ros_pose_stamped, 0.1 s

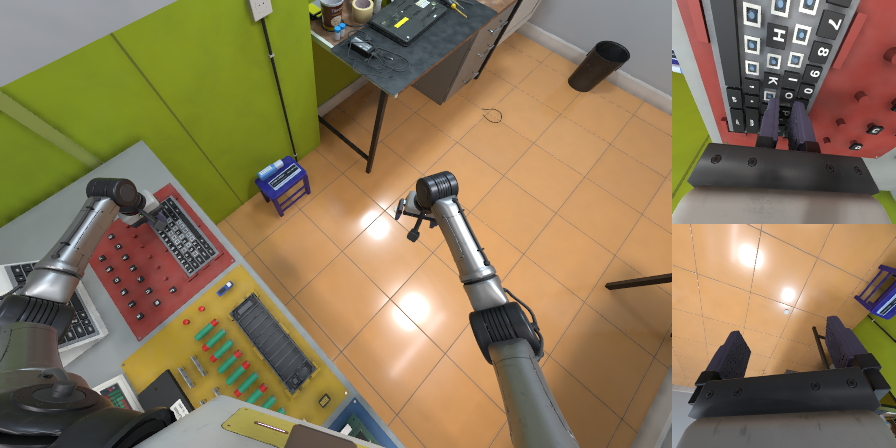R 565 -139 58, 0 0 -100, 0 100 0, 94. L 367 632 28, 0 0 -100, -86 52 0, 15. Camera 214 14 773, 35 9 -93, 26 -97 0
right_pose: {position: {x: 0.5649, y: -0.1393, z: 0.0583}, orientation: {x: 0.000, y: 1.000, z: 0.000, w: 0.000}}
right_gripper: {position: 0.0940}
left_pose: {position: {x: 0.3666, y: 0.6323, z: 0.0282}, orientation: {x: 0.492, y: -0.870, z: -0.003, w: 0.000}}
left_gripper: {position: 0.0152}

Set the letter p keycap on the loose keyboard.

right_pose: {position: {x: 0.5651, y: -0.1395, z: 0.0584}, orientation: {x: 0.000, y: 1.000, z: 0.000, w: 0.000}}
left_pose: {position: {x: 0.3658, y: 0.6319, z: 0.0262}, orientation: {x: 0.493, y: -0.870, z: -0.002, w: 0.001}}
left_gripper: {position: 0.0093}
